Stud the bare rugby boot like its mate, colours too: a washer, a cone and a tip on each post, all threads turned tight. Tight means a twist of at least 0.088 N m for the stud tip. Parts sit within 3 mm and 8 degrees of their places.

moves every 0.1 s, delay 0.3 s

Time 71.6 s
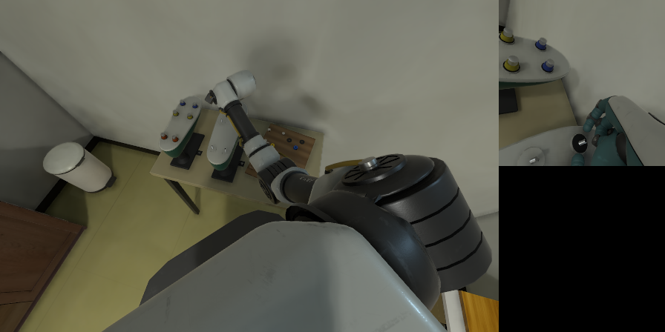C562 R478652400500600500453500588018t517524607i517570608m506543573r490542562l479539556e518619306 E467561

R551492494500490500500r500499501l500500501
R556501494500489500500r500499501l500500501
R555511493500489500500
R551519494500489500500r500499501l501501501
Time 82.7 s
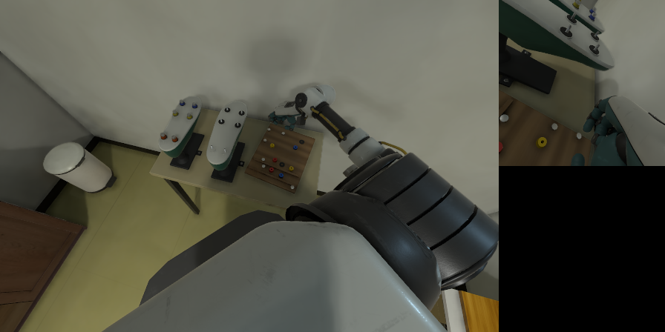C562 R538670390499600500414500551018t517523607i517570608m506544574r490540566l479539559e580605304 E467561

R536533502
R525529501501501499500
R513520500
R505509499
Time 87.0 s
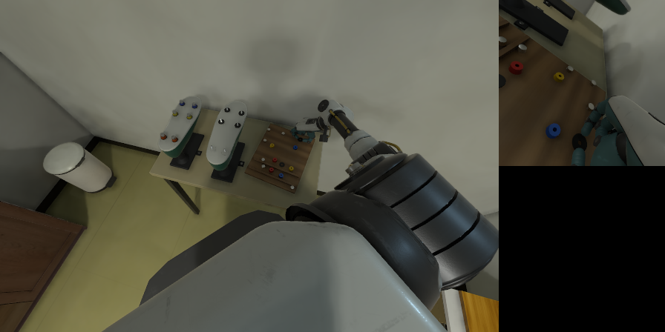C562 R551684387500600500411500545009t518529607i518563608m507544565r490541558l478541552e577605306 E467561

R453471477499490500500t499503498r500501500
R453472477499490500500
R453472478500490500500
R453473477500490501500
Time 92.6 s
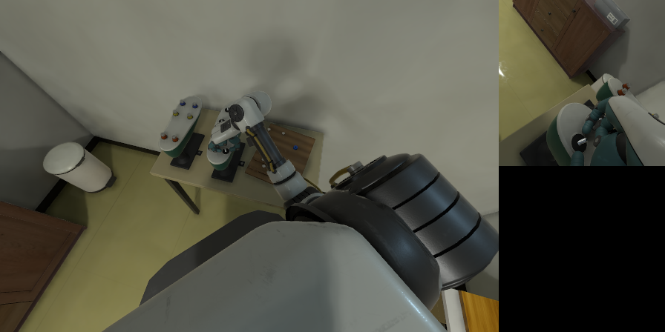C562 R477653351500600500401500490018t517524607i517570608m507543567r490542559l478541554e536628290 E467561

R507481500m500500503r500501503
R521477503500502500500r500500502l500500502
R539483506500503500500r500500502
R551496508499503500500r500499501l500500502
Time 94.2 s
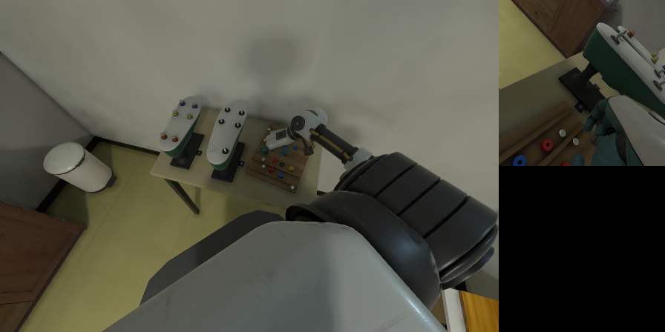C562 R528681360500600499400500504019t517523607i517570608m507544574r490540566l479539559e583609292 E467561

R504510501
hold
R499499499
hold
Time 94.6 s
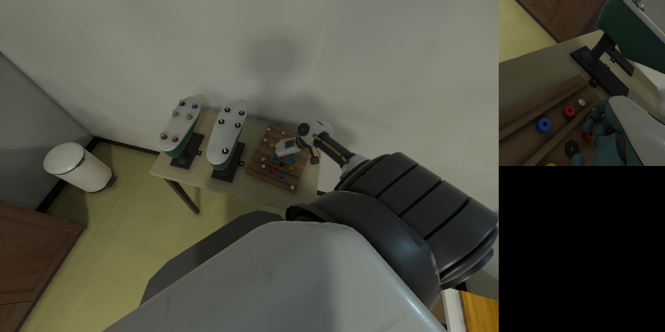C562 R534691361500600500400500507019t517523607i517570608m507544574r490540566l479539559e580611292 E467561

hold
R499503500
R498507499
R498508499
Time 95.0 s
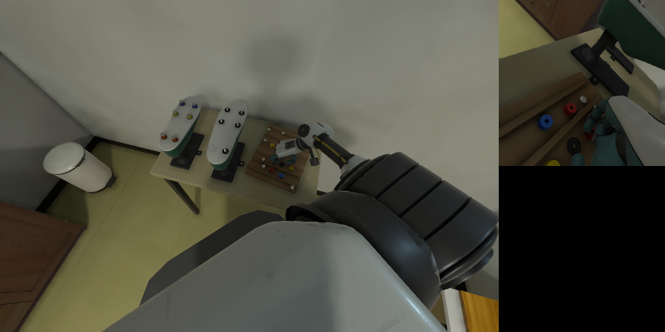C562 R534691361500600500400500507019t517523607i517570608m507544574r490540566l479539559e580611292 E467561

R499506500
R499505500
R499503500
hold
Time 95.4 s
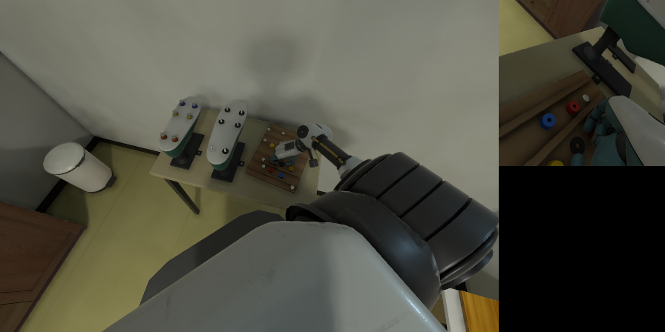C562 R534694361500600500400500507019t517523607i517570608m507544574r490540566l479539559e578613292 E467561

R500500499
Rt500501500
hold
hold
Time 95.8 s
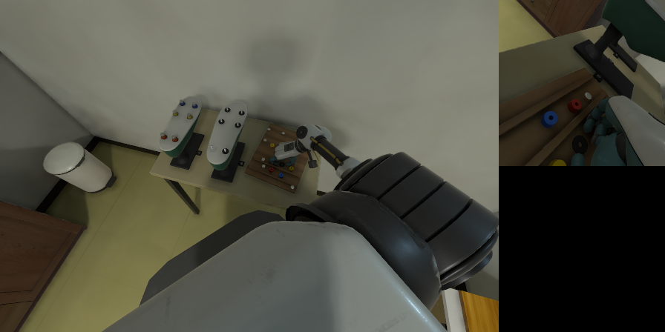C562 R534695361499600500400499507018t517524607i517570608m507544574r490540566l479539559e577614292 E467561

Rt501505499i501495500
Rt501505500
Ri500495500
Ri500496500
Ri500496501
Rt500502500i500496501
Rt500499500i500499500
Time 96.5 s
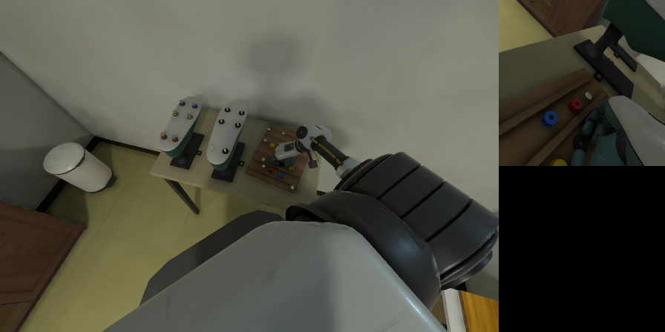C562 R534695361500600500400500507010t518529606i518564607m507543574r490540566l479539559e577614292 E467561

Rt500502498i501498498m500500498r500501498l500500499
Rt500503498m500500497r500500497l500500497
Rt500504499i500496499m500500497
Rm500500497r500500497l501500497
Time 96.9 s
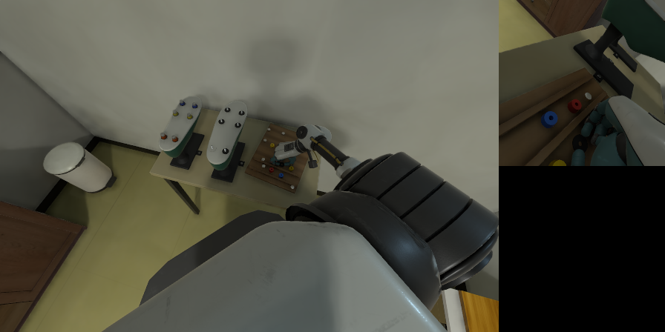C562 R534695361500600500400500507010t517528606i518563607m507544574r490540565l479539559e577614292 E467561

Rm500500497r500500497
Rm500500497r500500497l500500498
R499499500
R499493500i501495498m500500497r499501498l500501498
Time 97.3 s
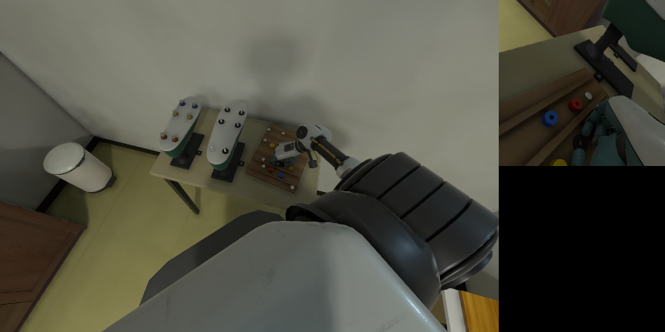C562 R534695361500600500400500507009t517529607i518563608m507544570r491540561l479539556e577614292 E467561

R497485499500499500500
R491472499500498500500
R482463498500497500500t500502498i500497498m500501499r500501499
R474457497500496500500i500497499m500501500r500501500
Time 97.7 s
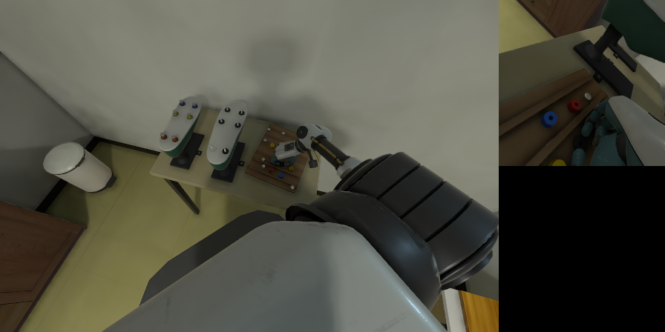C562 R534693361500600500400500507009t517529607i518563608m507544566r490540559l479540553e579613292 E467561

R467455496499496500500m500500501r500501501l500500501
R464455496499497500500t500501499m500500502
R462455496500497500500r500500501
R461455496500496500500
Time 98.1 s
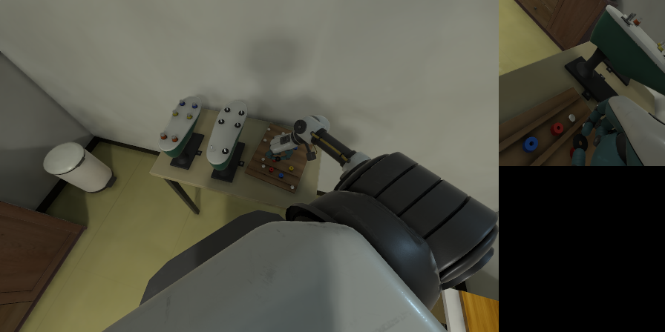C562 R523675360500600500400500502009t518529606i518564608m507544566r490541559l478541554e582609293 E467561

R461456496500496500500
R461456496500497500500
R461457496500497500500
R458460496500496500500
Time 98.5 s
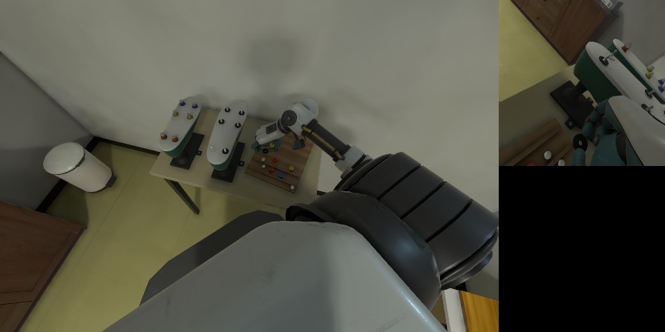C562 R508658358500600500400500497010t518529607i518563608m507544567r490541560l478541554e578612295 E467561

R454465495499496500500
R449473494499496500500
R446481494500497500500
R446491494500497500500
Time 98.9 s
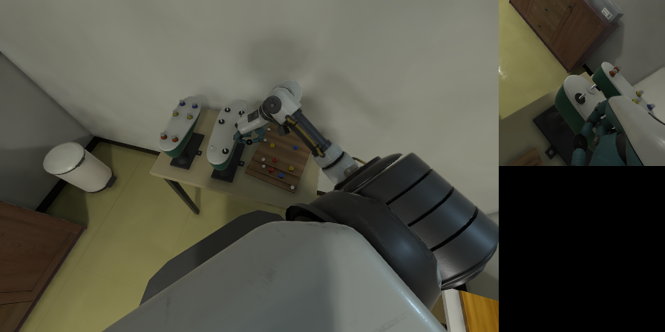C562 R494645357500600500400500493010t518529607i518563608m507544567r490541560l478541554e561619299 E467561

R448497494500497500500
R458503495500497500500
R470506496
R485505497501499500500
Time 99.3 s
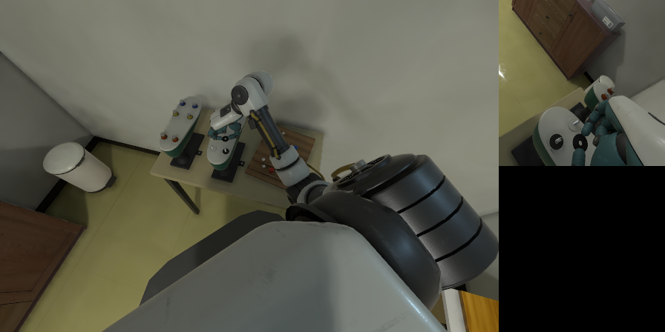C562 R471641354500600499401499488010t518529607i518563608m507544567r490541560l478541554e530625297 E467561

hold
R500499499500499500500
hold
hold
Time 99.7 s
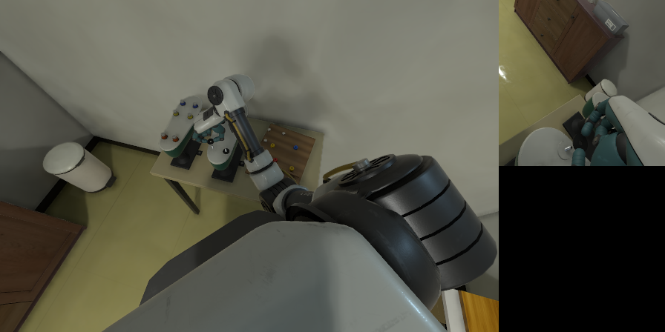C562 R465643354500600500401500486010t518529607i518563608m507544567r490541560l478541554e519625295 E467561

hold
R499504498
R500509499
R500512499
R500510499
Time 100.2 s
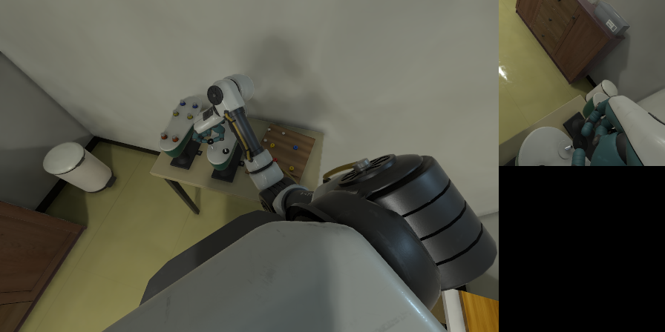C562 R465643354500600499401500486010t518529607i518563608m507544567r490541560l478541554e519625295 E467561

R500507499
R500504499
R500502499
R499502499
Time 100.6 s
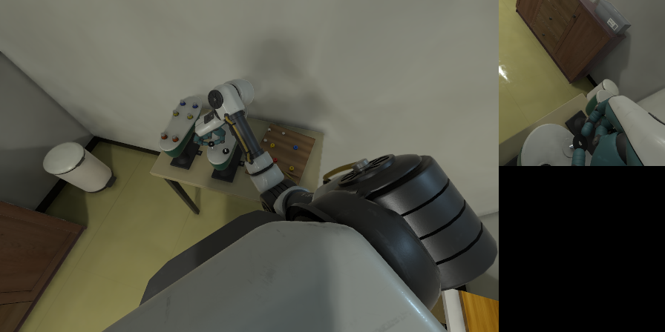C562 R465647354500600499401500486010t518529607i518563608m507544567r490541560l478541554e520625293 E467561

R499504499
R499506499
R500508498
R500507498
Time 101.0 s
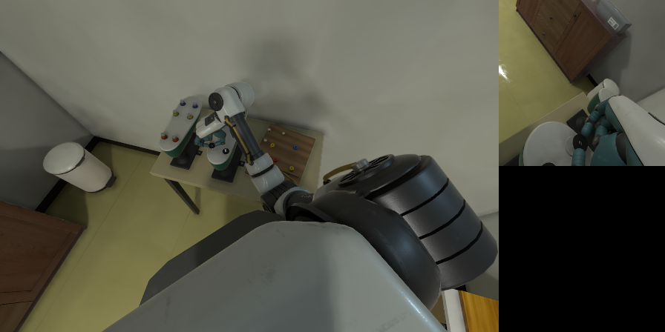C562 R465649354500600499401500486010t518529607i518563608m507544567r490541560l478541554e520626293 E467561

R500504499
hold
hold
hold
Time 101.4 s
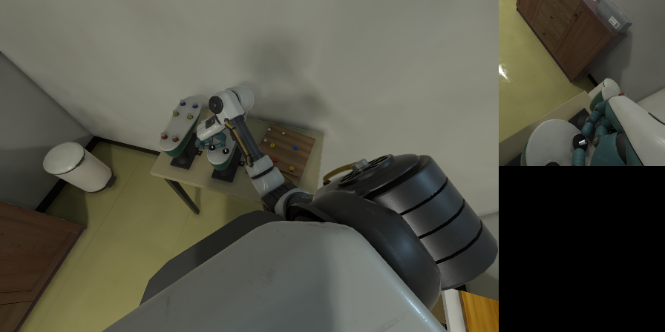C562 R466653354500600499401500486010t518529607i518563608m507544567r490541560l478541554e521626292 E467561

hold
Rt500501500i500499500
Rt500499500i500501500
Rt500496500i500503500
Rt500495500i500505500
Rt500498500m500499503r500500502l500500502
Rm500499505r500500503
